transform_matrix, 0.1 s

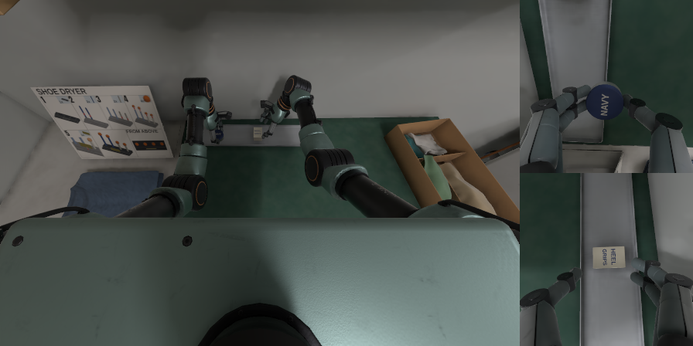R 621 -19 72, 0 47 -88, 100 1 0, 70, tips 0 -44 145, 12 43 146, -12 43 147. L 567 181 86, 0 -4 -100, -100 0 0, 42, tips 0 29 145, 12 -29 146, -12 -30 146. Base. Head 0 66. Camera 115 0 705, 41 0 -91, 0 -100 0
right matrix: -0.008 1.000 -0.002 0.621 0.883 0.008 0.469 -0.019 0.469 0.002 -0.883 0.072; gripper: 0.070; thumb: 0.000 -0.044 0.145; index: 0.012 0.043 0.146; middle: -0.012 0.043 0.147
left matrix: 0.004 -1.000 0.004 0.567 -0.999 -0.004 -0.043 0.181 0.043 -0.004 -0.999 0.086; gripper: 0.042; thumb: 0.000 0.029 0.145; index: 0.012 -0.029 0.146; middle: -0.012 -0.030 0.146
base: 0.000 0.000 0.000
head: 0.000 1.149

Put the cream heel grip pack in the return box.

right matrix: -0.007 1.000 -0.005 0.626 0.881 0.008 0.474 -0.005 0.474 -0.001 -0.881 0.069
left matrix: 0.004 -1.000 -0.002 0.556 -0.999 -0.004 -0.035 0.193 0.035 0.002 -0.999 0.087; gripper: 0.027; thumb: 0.000 0.013 0.140; index: 0.012 -0.016 0.144; middle: -0.012 -0.018 0.143
